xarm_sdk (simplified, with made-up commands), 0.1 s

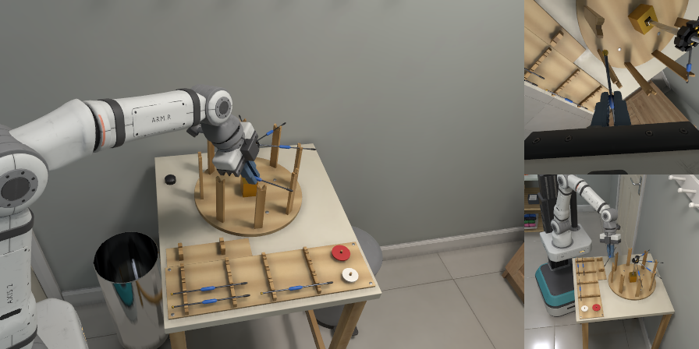R 607 121 204, 41 -11 -91, 75 61 26, 7. Camera 235 -482 880, 40 61 -69, 87 -50 6
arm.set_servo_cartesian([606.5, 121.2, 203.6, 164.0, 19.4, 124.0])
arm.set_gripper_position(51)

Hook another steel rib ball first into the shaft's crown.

arm.set_servo_cartesian([655.2, 144.2, 202.2, 160.6, 18.4, 116.9])
arm.set_gripper_position(0)
